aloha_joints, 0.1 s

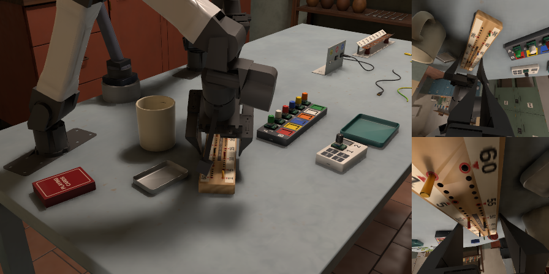R joints 13 24 101 63 56 -103, 379 -163 18, -23 52 -82, -91 -41 0, 75. L joints 52 15 89 36 89 -1, 348 -64 144, 39 -51 -77, 80 60 0, 13. Camera 720 -833 441, -43 77 -46, 87 49 0
[0.899, 0.264, 1.547, 0.634, 1.556, -0.020, 0.17, 0.231, 0.415, 1.761, 1.091, 0.974, -1.798, 1.00]

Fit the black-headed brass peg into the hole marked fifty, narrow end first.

[0.899, 0.264, 1.547, 0.634, 1.556, -0.020, 0.17, 0.231, 0.417, 1.762, 1.088, 0.973, -1.799, 0.80]
